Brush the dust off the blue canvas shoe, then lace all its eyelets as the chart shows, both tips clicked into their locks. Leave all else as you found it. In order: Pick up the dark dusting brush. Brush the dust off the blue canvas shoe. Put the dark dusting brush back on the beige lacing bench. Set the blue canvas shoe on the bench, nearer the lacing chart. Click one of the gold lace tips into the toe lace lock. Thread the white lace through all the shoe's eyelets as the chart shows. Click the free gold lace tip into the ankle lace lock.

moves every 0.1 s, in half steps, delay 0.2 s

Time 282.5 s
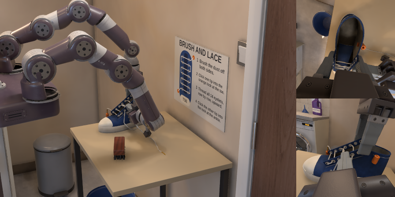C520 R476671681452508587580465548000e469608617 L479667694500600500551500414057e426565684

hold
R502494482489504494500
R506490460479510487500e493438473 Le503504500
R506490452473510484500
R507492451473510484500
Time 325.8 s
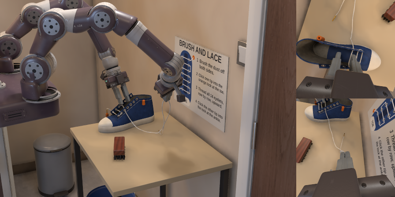C520 R515641627494576565580465549000e462557590 L470669688532591475418514444026e417557692

hold
hold
hold
hold
hold
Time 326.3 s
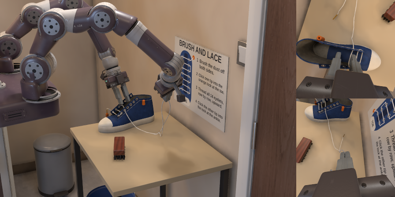C520 R515641627494576565580465549000e462557590 L470669688532591475418514444026e417557692

hold
hold
hold
hold
hold
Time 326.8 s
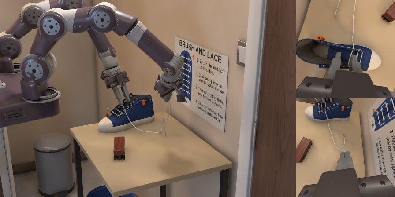C520 R515641627494576565580465549000e462557590 L470669688532591475418514444026e417557692

hold
hold
hold
hold
hold
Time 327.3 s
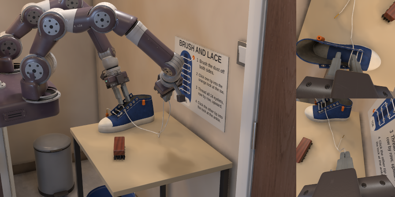C520 R515641627494576565580465549000e462557590 L470669688532591475418514444026e417557692

hold
hold
hold
hold
hold
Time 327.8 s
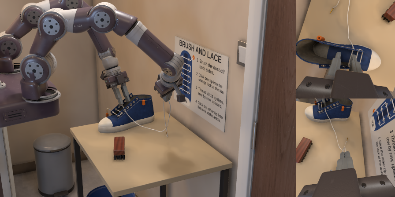C520 R515641627494576565580465549000e462557590 L470669688532591475418514444026e417557692

hold
hold
hold
hold
hold
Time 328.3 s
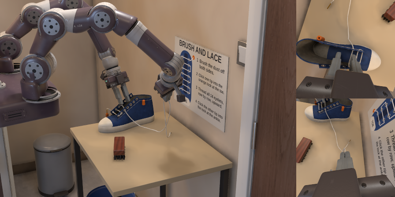C520 R515641627494576565580465549000e462557590 L470669688532591475418514444026e417557692

hold
hold
hold
hold
hold
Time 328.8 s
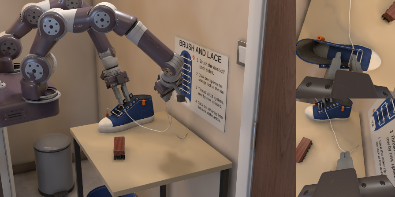C520 R515641627494576565580465549000e462557590 L470669688532591475418514444026e417557692

hold
hold
hold
hold
hold
